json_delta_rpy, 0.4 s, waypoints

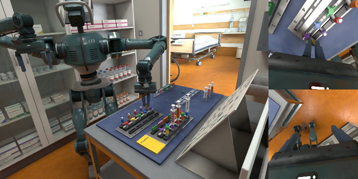R 361 -208 312, 0 0 -100, 0 -100 0, 110. L 468 302 70, 0 0 -100, -45 -89 0, 12. Base. Camera 1207 87 465, -91 19 -37, 23 97 -7

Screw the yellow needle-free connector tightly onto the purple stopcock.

{"right": {"position": {"x": 0.0, "y": -0.1, "z": 0.1}}, "left": {"rotation": {"roll": 0.0, "pitch": 0.0, "yaw": -0.4}, "grip": 0.17}, "base": {"forward": 0.1, "left": 0.3, "turn_left": 0.0}}
